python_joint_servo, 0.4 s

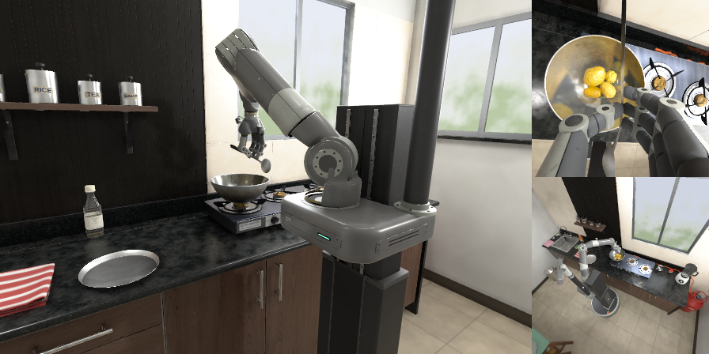R joints 54 43 -69 91 27 68 22, -77 -633 1173, -14 -26 -95, -98 -12 18, 0, tips 0 -7 172, 30 11 177, 0 12 177, -30 12 177. Torso joints 855. Base. Camera 585 495 1346, -54 -81 -21, -83 55 1
arm.servo_j([0.948, 0.758, -1.209, 1.596, 0.477, 1.184, 0.376])
arm.gripper.move(0.000)
arm.move_thumb(0.000, -0.007, 0.172)
arm.move_index(0.030, 0.011, 0.177)
arm.move_middle(0.000, 0.012, 0.177)
arm.move_ring(-0.030, 0.012, 0.177)
torso.move(0.855)
base.move(0.000, 0.000, 0.000)

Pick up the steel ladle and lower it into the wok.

arm.servo_j([0.964, 0.760, -1.217, 1.603, 0.498, 1.175, 0.399])
arm.move_thumb(0.000, 0.006, 0.166)
arm.move_index(0.030, -0.003, 0.170)
arm.move_middle(0.000, -0.004, 0.169)
arm.move_ring(-0.030, -0.001, 0.171)
